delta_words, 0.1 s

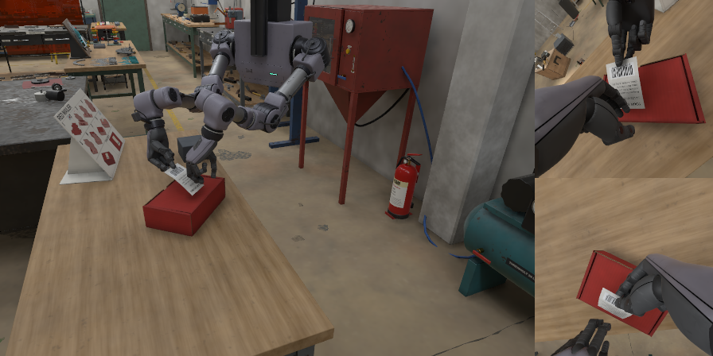R -301 508 1064, 70 47 -53, -50 86 11, 0, tips 15 37 125, 21 51 125, 5 50 125, -11 41 62, -27 38 56. L -183 523 1034, 25 97 5, 94 -26 21, 24, tips 15 -27 124, 22 -66 125, 5 -66 125, -11 -40 66, -27 -37 60. Base. Camera 1447, 1 45 89, 100 -1 0

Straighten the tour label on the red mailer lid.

R right 1 down 2 tipaway 0t501503499i500499500m500499499r500500500l500500500 L down 1 open 1t500500500i500500500m500500500r500500500l500500500 B500500500
